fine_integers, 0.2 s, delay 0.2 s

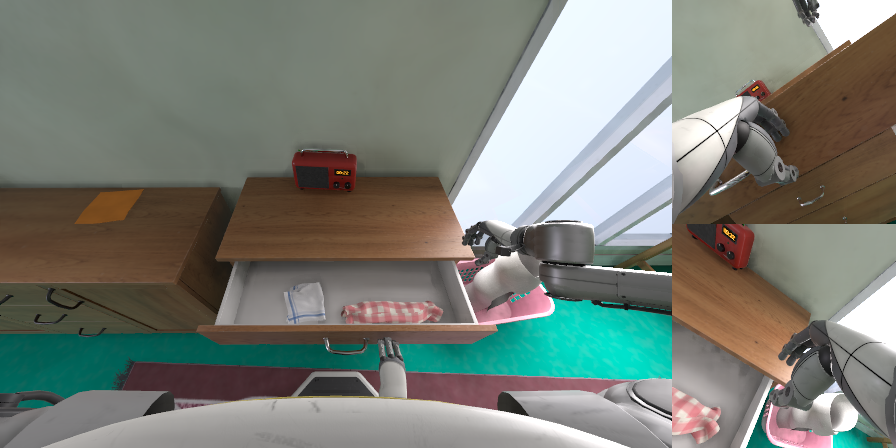R 478 -398 982, 0 6 -100, 100 2 0, 50, tips 13 18 134, 25 84 136, 6 84 136, -11 84 131. L 252 -164 757, 58 -4 -81, -82 -1 -58, 50, tips 13 -18 134, 25 -84 135, 6 -84 135, -12 -84 131. Base. Head 0 50. Camera 128 -4 1530, 64 0 -77, 0 -100 0
47791,-39750,98226,-21743,-22123,-607,4975,1317,1773,13419,2468,8376,13586,618,8359,13560,-1143,8397,13124,25228,-16385,75734,-18825,18855,-6442,5007,1313,-1753,13430,2472,-8358,13498,622,-8404,13517,-1152,-8381,13142,0,0,0,2,8799

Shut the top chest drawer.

47756,-39738,98251,-21741,-22124,-607,4970,1285,1785,13417,2465,8372,13588,592,8375,13520,-1141,8401,13121,28559,-16410,75376,-18850,18896,-6454,5047,1280,-1766,13428,2472,-8347,13496,670,-8417,13463,-1154,-8390,13144,-1,1,1,5,8795
